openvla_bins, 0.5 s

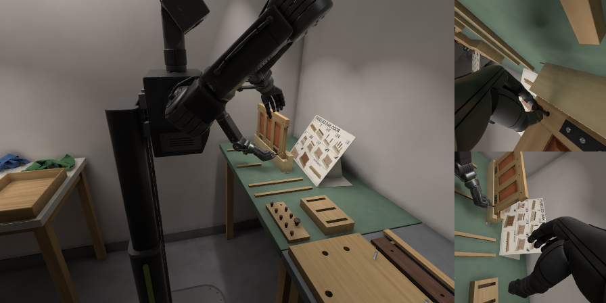R 170 -146 887, 30 89 34, 41 -44 80, 63, tips 13 2 104, 18 77 105, 3 77 105, -11 77 102, -23 78 90. L 262 19 1360, 97 -9 22, -21 -74 64, 2, tips 13 -28 104, 13 -48 106, 5 -38 53, -9 -36 47, -18 -35 43. Base. Camera 640, 0 -92 -39

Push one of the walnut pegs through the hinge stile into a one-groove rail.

128 128 128 128 128 128 200 128 128 128 128 128 128 128 128 128 128 128 128 128 128 128 130 128 127 126 130 138 0 128 128 128 128 128 128 128 128 128 128 128 128 128 128 128 128 128 128
